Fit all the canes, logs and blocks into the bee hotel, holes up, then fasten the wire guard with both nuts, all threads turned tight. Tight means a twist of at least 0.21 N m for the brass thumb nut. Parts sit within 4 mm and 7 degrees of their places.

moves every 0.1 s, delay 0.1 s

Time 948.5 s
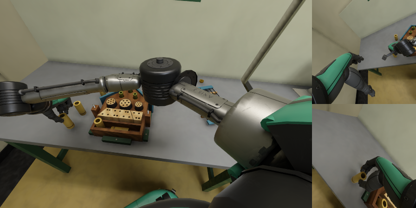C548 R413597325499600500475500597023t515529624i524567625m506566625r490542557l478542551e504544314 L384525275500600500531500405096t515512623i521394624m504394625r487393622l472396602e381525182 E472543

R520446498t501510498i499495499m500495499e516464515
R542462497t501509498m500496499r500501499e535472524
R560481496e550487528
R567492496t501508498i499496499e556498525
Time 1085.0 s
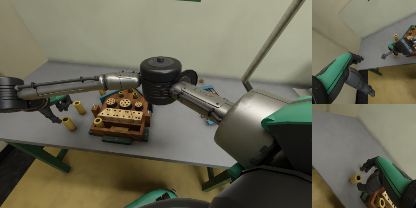C548 R413597324500600500476500597043t515518624i524576625m506576625r490540566l479539560e504544314 L384525275500600500531500405096t515512623i521394624m504394625r487393622l472396602e381525182 E472543

hold
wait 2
R500505499t500502500i500499500
R501511499501500500500t500506500i500497500m500498500r500500498l500500499
R501516500t500504500i500496500m500496500r499500500l501500500
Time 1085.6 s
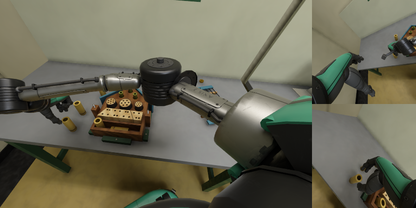C548 R413599324500600500476500597042t515518624i524575625m506576625r490540566l479539560e504545314 L384525275500600500531500405096t515512623i521394624m504394625r487393622l472396602e381525182 E472543

R500516500t500503500i500498500m500498500e499504498
R500514500t500500501i500498500r500500501
R500509500t500499500
Rt500505499i500497500m500497500r500500499l500500499
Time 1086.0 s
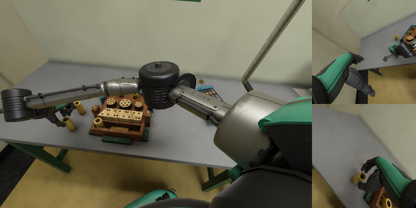C548 R413605324500600500476499597036t515522625i524572625m506574625r490540566l479539560e504547313 L384525275500600500531500405096t515512623i521394624m504394625r487393622l472396602e381525182 E472543

Rt500502500i500499500m500499500r500499500l499500500
Rt500503500i500499500r499500500
Rt500506499i500497499m500498499r500500498l500500499
Rt500503500i500495500m500496500r500501500l501500500
R500500500t500503500r500500501
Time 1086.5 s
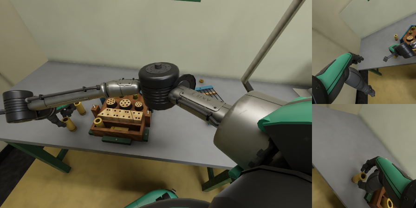C548 R413605324500600500476499597030t515526624i524569625m506572625r490540565l478539559e504547313 L384525275500600500531500405096t515512623i521394624m504394625r487393622l472396602e381525182 E472543

Rt500497501i500502501m500497501
Rt500499500i500499500m500501500
Rt500505499i500497499m500499499r500500499l500500499
Rt501511498i499493499m500496499r500500497l500500497
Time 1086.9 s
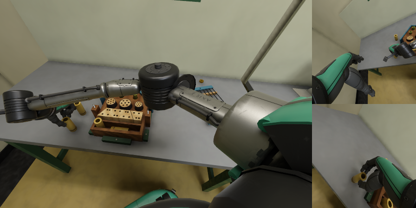C548 R413605324500600500476499597028t515526624i524568626m506568625r490540566l479539560e503547313 L384525275500600500531500405096t515512623i521394624m504394625r487393622l472396602e381525182 E472543

Rt501513497i499493499m500494499l501500497
Rt501509498m500496499r500500497
Rt501510498i499493498m500495499r500500497l501501497
Rt501509498i499494498m500496499
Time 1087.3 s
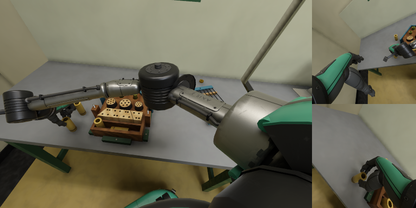C548 R413605324500600500476499597023t515528624i524566626m506567625r490540563l479539557e503547313 L384525275500600500531500405096t515512623i521394624m504394625r487393622l472396602e381525182 E472543

Rr500500497
Rt501508498i499496499m500498499r500501497l500500498
Rl500500498
Rt501507498r500501498
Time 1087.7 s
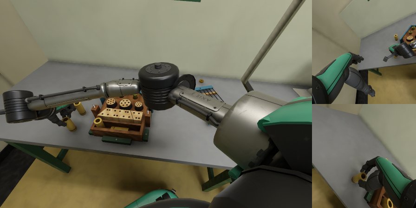C548 R413605324500600500476499597023t515528624i524566625m506567625r490540559l479540553e503547313 L384525275500600500531500405096t515512623i521394624m504394625r487393622l472396602e381525182 E472543

Rr500501498l500501499
Rl500501499
R501496500t501509498i500494499m500496499r500501499
R501491500t501511498r500501499l500501499
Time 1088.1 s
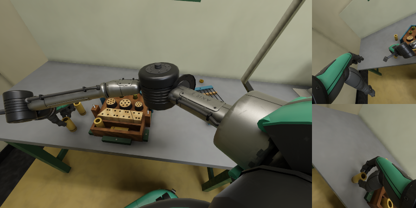C548 R413605324500600500476499597023t515528624i524566626m506567625r490541557l478541552e503547313 L384525275500600500531500405096t515512623i521394624m504394625r487393622l472396602e381525182 E472543

R500478500t501511497i499493498
R500464500i499494498r499501499
R502449500t500508498i499495498
R506441499t500507499m500497499e504466508
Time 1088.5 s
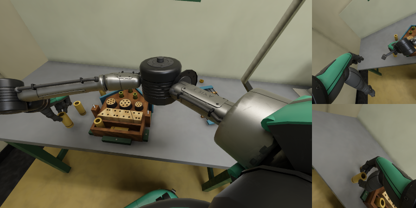C548 R413595324500600501476499597023t515529624i524565625m506567625r490542556l478542551e504544314 L384525275500600500531500405096t515512623i521394624m504394625r487393622l472396602e381525182 E472543

R521446498i499495499e515462515
R542462497t501509498m500496499e535474524
R560481496t501509498e549491528
R567492496t501507498i499496499m500497499e556499526
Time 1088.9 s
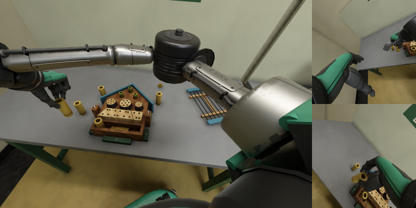C547 R424576323499600501476499597023t515528624i524565625m506567625r489543556l478542551e511532320 L384525275500600500531500405096t515512623i521394624m504394625r487393622l472396602e381525182 E472543

R568499496t501506498e557502520
R566503496t501505499i499497499m500498499r500500501l501500501e557504515
R559507496l501499501e551505509
R547514496t500508498i499496499m500497499e542508505
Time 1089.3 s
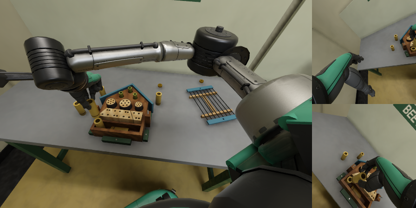C548 R451575322499600501476499597024t515527624i524565625m506567625r490542557l478542551e534532329 L384525275500600500531500405096t515512623i521394624m504394625r487393622l472396602e381525182 E472543

R531516497t501509498i499495499e529507502
R516515499r500501499l500501499
R506510500m500496499
R501506500
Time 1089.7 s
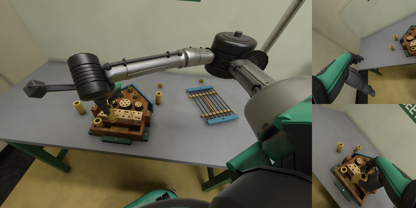C548 R462581321499600500476499597023t515528624i524565626m506567625r490543557l478542551e547535330 L384525275500600500531500405096t515512623i521394624m504394625r487393622l472396602e381525182 E472543

R500503499
hold
hold
R500500500t500508498m500497499
Rt500507498
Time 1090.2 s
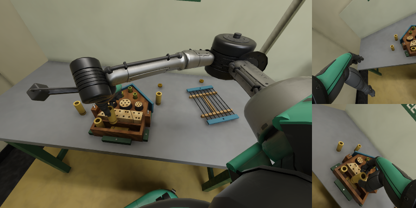C548 R462582321500600500476500597023t515528624i524565626m506567625r490543556l478542551e547536330 L384525275500600500531500405096t515512623i521394624m504394625r487393622l472396602e381525182 E472543

Ri500496499
hold
R500501500
R500503501t500509498i499495499m500496499
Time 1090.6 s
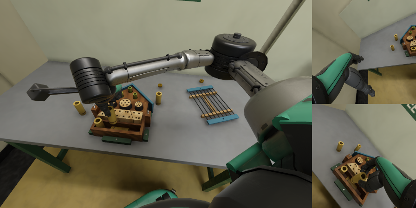C548 R462582321500600500476500597023t515528624i524565625m506567625r490543556l478542551e547536330 L384525275500600500531500405096t515512623i521394624m504394625r487393622l472396602e381525182 E472543

R500507501
R500510501
R499512500t501509498
R497512500
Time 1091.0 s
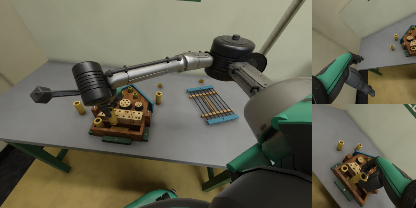C548 R462585321500600500476500597023t515528624i524565626m506567625r490543556l478542551e547537330 L384525275500600500531500405096t515512623i521394624m504394625r487393622l472396602e381525182 E472543

R497510500
R497506500501500500500t501507499i499496499m500497499
R499503500
hold
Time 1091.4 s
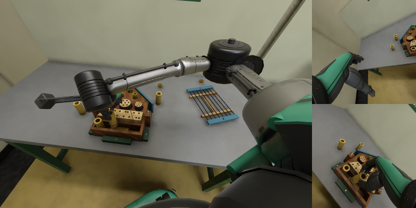C548 R461589321500600501476499597023t515528624i524565626m506567625r490543556l478542551e546539330 L384525275500600500531500405096t515512623i521394624m504394625r487393622l472396602e381525182 E472543

Rt501506499l500499501
Ri500497499m500498499r500499501
Rt500505499r500499502l501499502
Rt500504499i500498499r500499502
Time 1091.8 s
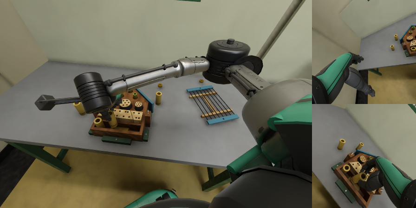C548 R461589321500600501476499597024t515527625i524565626m506567625r490543557l478541552e546539330 L384525275500600500531500405096t515512623i521394624m504394625r487393622l472396602e381525182 E472543

Rr500499502l501499502
R500500500499500500500t500506499
R499502500t501508498i499496499m500497499
R499504500t501509498r500501499l500501499
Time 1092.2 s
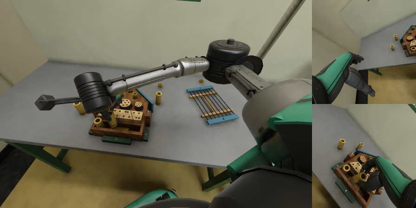C548 R461589321500600501476499597024t515527624i524565625m506567625r490541559l479540554e546539330 L384525275500600500531500405096t515512623i521394624m504394625r487393622l472396602e381525182 E472543

R500507500r500501498l500501498
R500508500i499495499m500496499
R500508500r500501498l500501498
R500505500r500501498
